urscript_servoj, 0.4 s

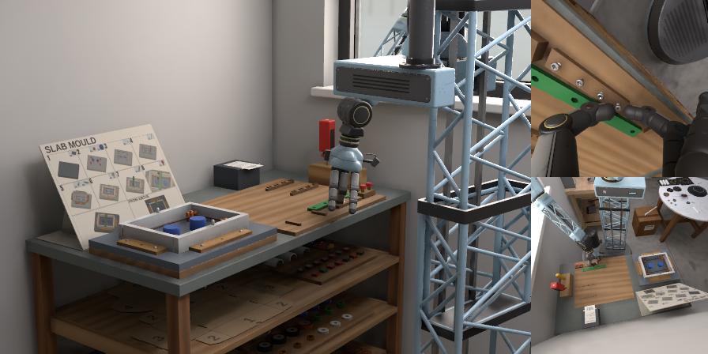R joints 56 77 34 120 -117 27 -67, 525 -143 892, 11 12 -99, -77 64 -1, 12, tips 0 -19 158, 30 125 156, 0 16 160, -30 123 158. Torso joints 829. Base. Camera -1216 1608 1543, 75 -63 -23, -64 -76 -1
servoj([0.9765, 1.3383, 0.5939, 2.0887, -2.0482, 0.4639, -1.1642])
rq_move(235)
set_thumb([0.000, -0.019, 0.158])
set_index([0.030, 0.125, 0.156])
set_middle([0.000, 0.016, 0.160])
set_ring([-0.030, 0.123, 0.158])
set_torso([0.829])
set_base([0.000, 0.000, 0.0000])

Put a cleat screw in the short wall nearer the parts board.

rq_move(255)
set_thumb([0.000, -0.012, 0.158])
set_index([0.030, 0.126, 0.156])
set_middle([0.000, 0.008, 0.160])
set_ring([-0.030, 0.125, 0.157])
set_base([0.000, 0.000, 0.0002])
